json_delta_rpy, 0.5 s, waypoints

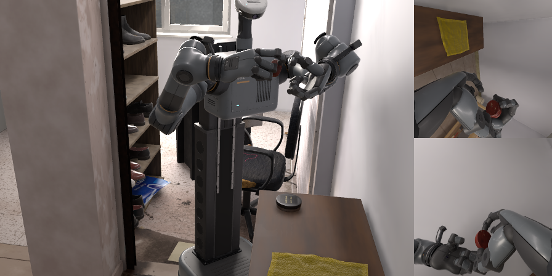R 652 -332 1397, 24 91 -35, 86 -3 51, 22, tips 17 20 107, 26 72 109, 6 45 63, -14 43 56. L 656 -296 1384, -20 -92 34, -51 39 77, 30, tips 17 -14 109, 27 -78 109, 6 -44 75, -13 -40 66. Camera 1451 -1014 1631, -80 48 -37, 51 86 1

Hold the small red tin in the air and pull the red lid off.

{"right": {"position": {"x": -5.9, "y": 7.0, "z": 4.1}, "rotation": {"roll": -22.0, "pitch": 7.0, "yaw": -4.1}, "grip": 0.07, "thumb": {"thumb_x": 4.2, "thumb_y": 19.6, "thumb_z": -5.9}, "index": {"index_x": -2.0, "index_y": -19.6, "index_z": -9.4}, "middle": {"middle_x": 0.0, "middle_y": 0.0, "middle_z": -0.1}, "ring": {"ring_x": 0.1, "ring_y": 0.1, "ring_z": 0.0}}, "left": {"position": {"x": -8.8, "y": -3.7, "z": -9.1}, "rotation": {"roll": -22.5, "pitch": 6.7, "yaw": -4.5}, "grip": 0.32, "thumb": {"thumb_x": -0.1, "thumb_y": -0.4, "thumb_z": 0.4}, "index": {"index_x": 0.0, "index_y": 0.0, "index_z": -0.1}, "middle": {"middle_x": 0.0, "middle_y": 0.0, "middle_z": 0.1}, "ring": {"ring_x": -0.5, "ring_y": 0.0, "ring_z": 0.1}}}
